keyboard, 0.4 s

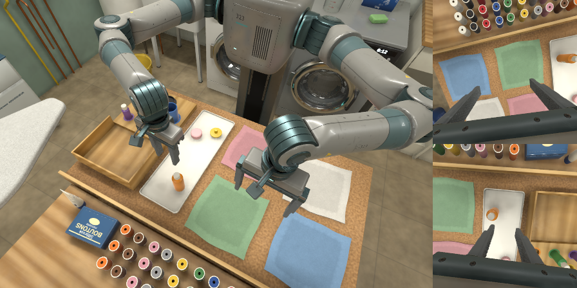R -144 640 391, 0 100 1, -85 0 53, 54. L 129 581 230, 0 100 0, -85 0 53, 128. Base. Camera 1585, 1 82 57, 100 -2 0

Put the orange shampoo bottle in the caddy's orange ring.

R> d15 f32 s24
